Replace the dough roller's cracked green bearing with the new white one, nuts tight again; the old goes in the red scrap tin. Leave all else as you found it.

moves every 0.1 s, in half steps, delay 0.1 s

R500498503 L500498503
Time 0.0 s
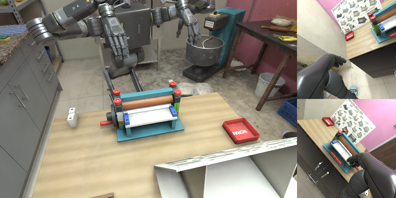C540 R463576430500600500550500413096t515488623i521606624m504606625r487607622l472604602e378557438 L540578467500600500450500587096t515512623i521394624m504394625r487393622l472396602e583551542

R499492504 L499492504
R498480503e508500496 L499480504e500506490
R498464503498500499500e512494494 L498464503498500499500e498502486
R499454504e512482497 L498454503e494488488
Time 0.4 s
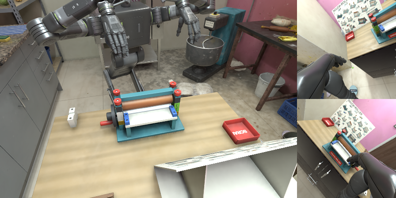C540 R463573430500600500550500413096t515488623i521606624m504606625r487607622l472604602e379557438 L540575468500600500450500587096t515512623i521394624m504394625r487393622l472396602e583552541

R499454504e515480496 L499454504e494484491
R499452502e514476498 L499452502e493480490
R502456501e510474500 L500456500e495476494
R500458503e507470500 L500458503e495474496
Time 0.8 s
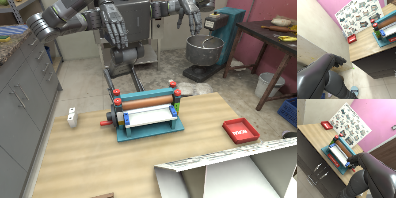C540 R462563430500600500550500413096t515488623i521606624m504606625r487607622l472604602e382553437 L540565468500600500450500587096t515512623i521394624m504394625r487393622l472396602e582548539

R500456503e507468500 L500458503e495474496
R499456502e507468500 L499456502e496472495
R500456500e507470500 L500456500e495472494
R500456500e510470500 L502456501e495474494
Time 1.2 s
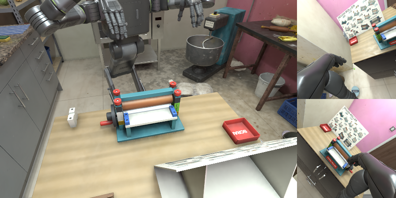C540 R463554430500600500550500413096t515488623i521606624m504606625r487607622l472604602e383546437 L540555468500600500450500587096t515512623i521394624m504394625r487393622l472396602e580542538

R500460500e511474498 L500460503e494480491
R500468503e508478499 L499468502e497484490
R500480503e508490499 L499480502e496496489
Re510504497 L500492503500500500500e497506490
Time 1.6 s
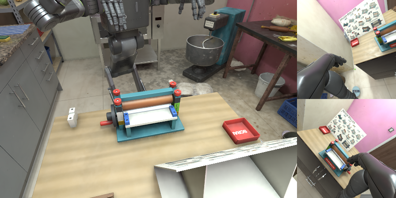C540 R463546430500600500550500413096t515488623i521606624m504606625r487607622l472604602e385541437 L540548467500600500450500587096t515512623i521394624m504394625r487393622l472396602e579538536

R499500502502500501500 L500500503
hold
R499494504
hold
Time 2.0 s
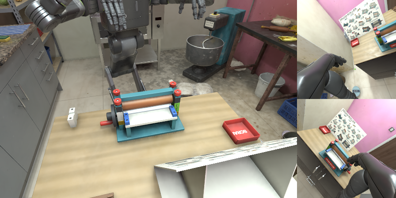C540 R463546429500600501550501413096t515488623i521606624m504606625r487607622l472604602e386541437 L541548467500600500450500587096t515512623i521394624m504394625r487393622l472396602e579539535

B502500498
B510498492
B521496484
R502500494500500500500 B532494475
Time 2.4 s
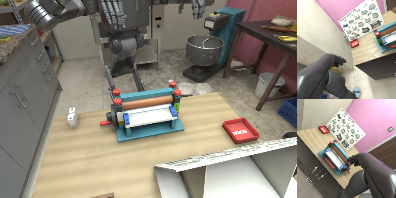C540 R461545429500600500549500413096t515488623i521606624m504606625r487607622l472604602e386541436 L540547465500600499451501587096t515512623i521394624m504394625r487393622l472396602e579538532

B541492468
B549490462
B553489459
B554489457
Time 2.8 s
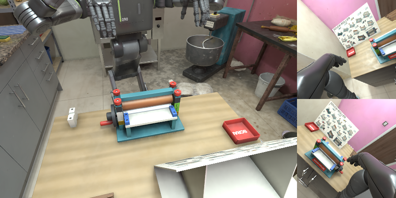C540 R456546409500600500540500408096t515488623i521606624m504606625r487607622l472604602e382541427 L538548437500600500460500592096t515512623i521394624m504394625r487393622l472396602e583539505

B552489458
R496496505 B548490462
B543491466
B535493472
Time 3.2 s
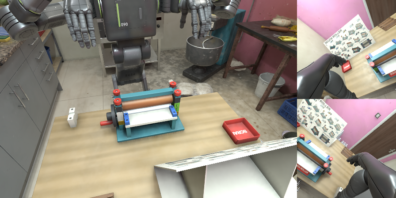C540 R445546388500600500528500404096t515488623i521606624m504606625r487607622l472604602e374541415 L530548406500600500472500596096t515512623i521394624m504394625r487393622l472396602e583538467

B525496480
B513498490
hold
hold
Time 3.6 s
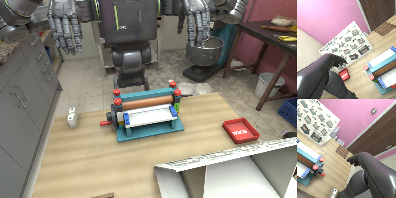C540 R440546379500600501523501403096t515488623i521606624m504606625r487607622l472604602e369541409 L526548393500600500477500597096t515512623i521394624m504394625r487393622l472396602e582538448

hold
hold
hold
hold
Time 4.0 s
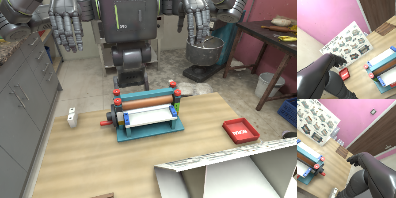C540 R440546381500600500523500403096t515488623i521606624m504606625r487607622l472604602e369541409 L526547395500600500477500597096t515512623i521394624m504394625r487393622l472396602e582538448

hold
hold
hold
R500498503 L500498503
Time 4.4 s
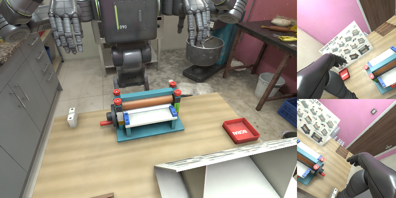C540 R440546380500600500523500403096t515488623i521606624m504606625r487607622l472604602e369541409 L526548394500600500477500597096t515512623i521394624m504394625r487393622l472396602e582538448

Li501500500r500508501l500501501
Li502500500m501500500r500538496l502520507
Li502500500m502500500r502563471l505552498
Lr502552450l507562471
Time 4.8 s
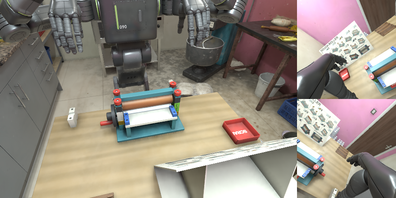C540 R441546380500600500523500403096t515488623i521606624m504606625r487607622l472604602e369541409 L526548394500600500477500597096t515512623i522395624m505394625r487421621l473409608e582539448

Lr502525452l505540452
Lr501504474l502512464
Ll500499483
hold
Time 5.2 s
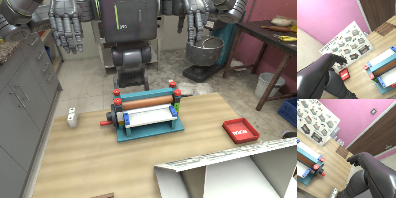C540 R440546380500600500523500403096t515488623i521606624m504606625r487607622l472604602e369541409 L526548394500600500477500597096t515512623i523394624m506394625r490460568l479462563e582538448

Lr500500499
Ri501500500r500492501l500499501
Ri502500500m501500500r500462496l502480507
Rm502500500r502438471l505448498
Ri502500500m502500500r502448450l507438471
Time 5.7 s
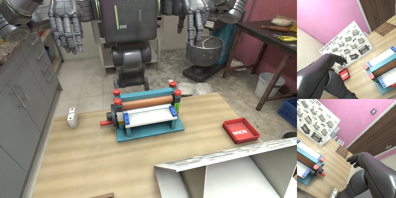C540 R440546380500600500523500403096t515488623i522605624m504606625r487592623l472599605e369541409 L526548394500600500477500597096t515512623i523394624m506394625r490460566l478461560e582538448

Rr503475452l505460452
Rr501496474
Rl500501483
Rr500500498l501500498
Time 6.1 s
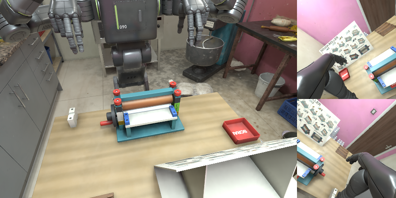C540 R440546380500600500523500403096t515488623i524605624m506606625r490540569l479538565e369541409 L526548394500600500477500597096t515512623i523394624m506394625r490460566l478461560e582538448

R512502497t500505501i500491501m500494500r500500499l500501498e505492496 L501500498500510500500t500495501i500509501m500506500e507494508
R533510482500502500500t500511501i500486501m500489500e514482491 L500504490500528500500t500489501i500514501m500511500e519494522
R560520467500504500500t500511501i500487500m500488500e529468484 L500508483500544500500t500489501i501513500m500512500e522506521
R582530454500506500500t500513500i500489500m500488500e548464476 L501512478500558500500t500487500i501511500m500512500e517522518
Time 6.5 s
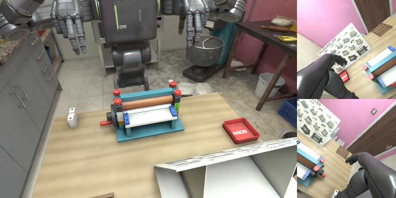C540 R444547378500600500523500403090t515493624i524596626m506600625r490540566l478539560e371539408 L526548393500600500486500599090t515507624i523404626m506400625r490460566l478461560e584538450

R592534447500508500500t500511500i500495500m500489500e571482466 L501514476499564502500t500489500i500505500m500511500
R595534444498508499500t500506500i500496500m500495500e582496464 L500512473499566502500t500494500i500504500m500505500
R580530453498506499500i500499500m500499500 L500512473499566502500i500501500m501500500l500500499
R557522468498504499500t500508500i500495500m500497500r500500499l501500499 L496514475500566500500t500492500i500505500m500503500r500499498l500500498
